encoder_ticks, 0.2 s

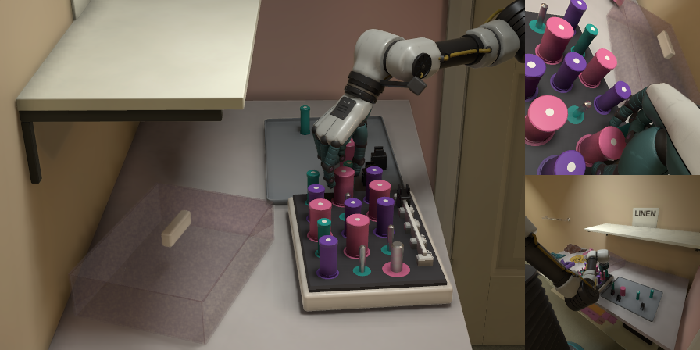R joints -3 32 102 33 -61 -2, 434 -372 97, -2 0 -100, 99 15 -2, 28, tips 15 17 124, 15 76 125, 7 44 68, -10 42 59, -21 40 54. Torso joints 435. Base. Camera 1256 706 826, -46 -75 -47, -85 53 -3
2015,2409,3206,2429,1353,2020,28,15,17,124,15,76,125,7,44,68,-10,42,59,-21,40,54,435,0,0,2048

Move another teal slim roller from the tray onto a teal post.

2012,2432,3232,2441,1338,2042,26,15,20,124,15,74,125,6,44,74,-10,40,65,-21,39,58,435,0,0,2048
